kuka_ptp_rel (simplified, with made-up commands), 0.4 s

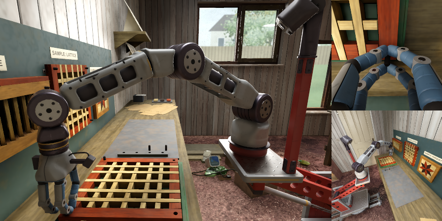R joints -33 59 52 0 69 -57, 916 406 908, 0 0 -100, 0 100 0, 0, tips 19 -3 145, 18 7 147, -18 6 147, -18 -4 147. Torso joints 395. Camera 656 809 1245, 1 -97 -23, -100 -1 0

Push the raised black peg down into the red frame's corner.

PTP_REL {A1 -0.05, A2 -0.27, A3 0.26, A4 0.00, A5 0.00, A6 0.05}
SET_thumb({thumb_x 0.1, thumb_y 5.2, thumb_z -4.0})
SET_index({index_x 0.0, index_y -6.0, index_z -5.6})
SET_middle({middle_x 0.0, middle_y -5.7, middle_z -5.6})
SET_ring({ring_x 0.0, ring_y 5.8, ring_z -5.8})
